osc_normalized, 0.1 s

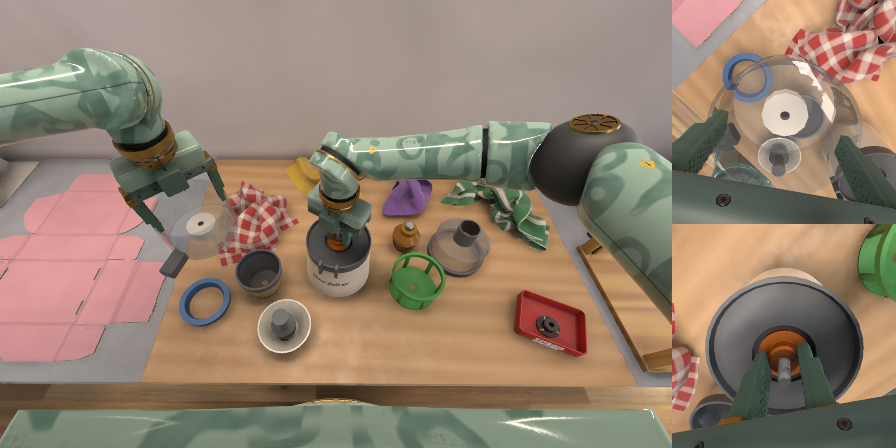R 451 -6 145, 0 0 -100, -53 -85 0, 26. L 426 246 273, 0 0 -100, 61 -79 0, 100. Base. Head 0 54. Camera 114 0 662, 58 0 -81, 0 -100 0

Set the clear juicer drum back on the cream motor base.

[0.000, 0.000, 0.000, 0.000, 0.000, 0.000, 0.21, 0.000, 0.000, 0.000, 0.000, 0.000, 0.000, -0.91, 0.000, 0.000, 0.000, 0.000, 0.000]
